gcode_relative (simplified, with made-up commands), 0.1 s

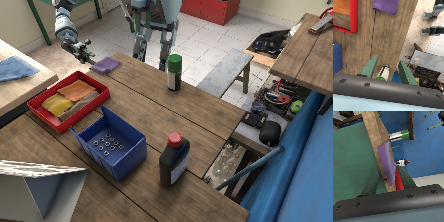R 461 -135 4, 26 96 -5, 2 5 100, 51. L 434 179 244, 20 -6 -98, -94 27 -21, 54. Base. Camera 1281 628 750, -61 -24 -75, -36 93 -1

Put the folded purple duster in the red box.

T1 G91 G1 X0.9 Y3.0 Z0.9 A0.0 B-0.2 C0.0 S51.4
